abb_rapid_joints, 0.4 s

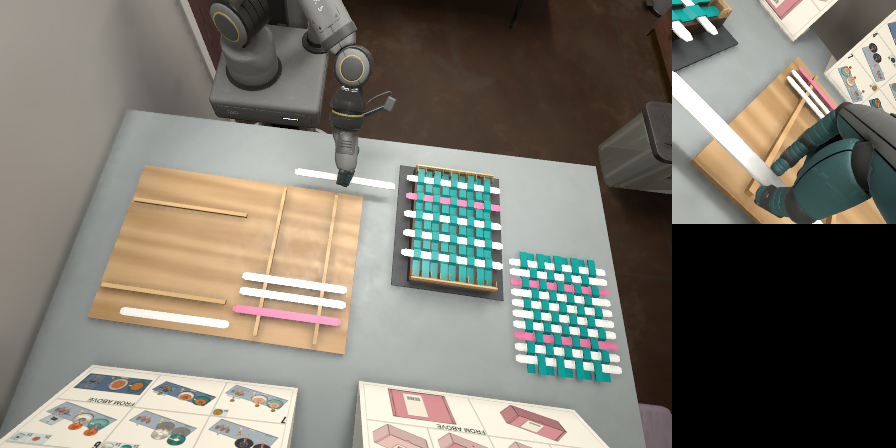R joints -67 8 -18 117 -47 39 84, 394 273 77, 4 -1 -100, 100 -2 4, 5, tips 13 27 104, 13 53 105, 5 37 61. Torso joints 476. Base. Camera 717 257 690, -33 1 -94, -10 99 5
MoveAbsJ [-66.7,8.2,-17.6,117.1,-47.2,38.6,84.4], vmax, fine, tool0;
g_MoveTo 5.0;
Set_thumb [12.9,27.4,104.4];
Set_index [12.7,53.1,105.3];
Set_middle [5.2,36.8,61.0];
Set_torso [475.6];
Set_base [0.0,0.0,0.0];

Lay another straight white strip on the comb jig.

MoveAbsJ [-74.7,17.5,-18.3,113.1,-50.5,38.9,95.9], vmax, fine, tool0;
g_MoveTo 2.7;
Set_thumb [12.9,29.0,103.7];
Set_index [12.8,51.6,105.0];
Set_middle [5.0,36.6,61.3];
Set_base [0.0,0.1,0.0];
